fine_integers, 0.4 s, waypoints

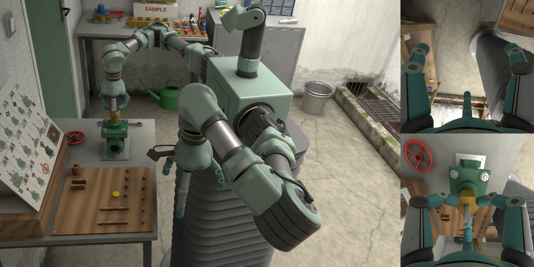R 395 -373 184, 3 -2 -100, -81 58 -3, 34, tips 0 -25 132, 21 14 132, -21 14 133. L 278 298 366, 0 0 -100, 50 -87 0, 142, tips 0 82 147, 71 -41 147, -71 -41 147. Base. Camera 487 890 967, -29 -77 -57, -95 29 9
39490,-37337,18351,-14271,27792,-451,3425,0,-2526,13228,2087,1384,13244,-2095,1379,13296,27790,29792,36599,-30365,-8057,-2,14210,0,8200,14657,7109,-4105,14653,-7109,-4104,14653,0,0,0

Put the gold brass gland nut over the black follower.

39471,-37303,18257,-9123,29808,-388,1950,0,-1552,12649,7,667,11950,-159,497,12046,27794,29786,36598,-30375,-8057,2,14210,0,8202,14656,7109,-4105,14653,-7109,-4104,14653,9,6,7
